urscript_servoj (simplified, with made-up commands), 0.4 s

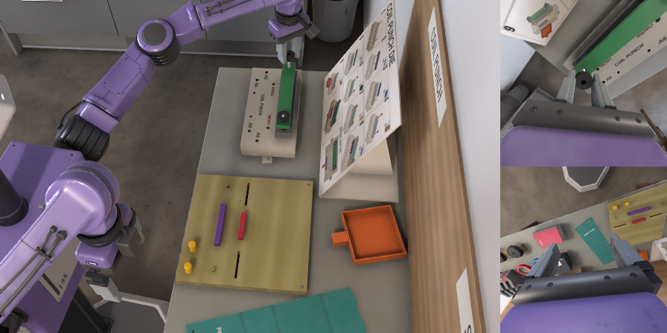R joints 159 29 71 89 96 138 -172, 347 -100 354, 0 1 -100, 1 100 1, 94. L joints 137 62 36 43 -27 -120 146, 473 670 126, 0 0 -100, -74 -67 0, 32. Torso joints 726. Base. Camera 677 -423 1148, -18 56 -81, 97 23 -6
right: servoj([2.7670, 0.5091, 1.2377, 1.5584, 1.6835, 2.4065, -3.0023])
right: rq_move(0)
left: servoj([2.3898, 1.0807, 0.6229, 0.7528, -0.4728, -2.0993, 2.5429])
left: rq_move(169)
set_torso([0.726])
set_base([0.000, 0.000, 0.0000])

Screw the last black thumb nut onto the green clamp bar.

left: servoj([2.3815, 1.0830, 0.6204, 0.7532, -0.4827, -2.0808, 2.5316])
left: rq_move(252)
set_base([0.000, 0.000, 0.0002])
